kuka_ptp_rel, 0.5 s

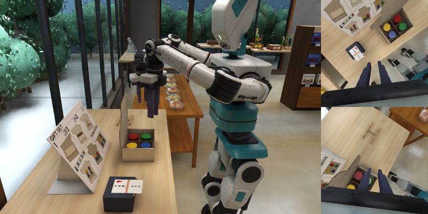R joints 115 17 -114 80 -71 92 -53, 508 -143 252, 0 -26 -97, -94 -32 9, 26. L joints 110 46 -87 95 104 -105 18, 468 242 332, 3 2 -100, -54 -84 -3, 26. Torso joints 401. Base. Camera 509 1104 703, -8 -93 -37, -100 8 1

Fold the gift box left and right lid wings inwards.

R: PTP_REL {A1 -7.17, A2 -9.27, A3 -1.20, A4 -30.13, A5 0.76, A6 1.08, A7 1.89}
L: PTP_REL {A1 -4.53, A2 -21.61, A3 -2.78, A4 -25.03, A5 -5.86, A6 -0.72, A7 -36.87}
SET_torso({t1 -0.9})
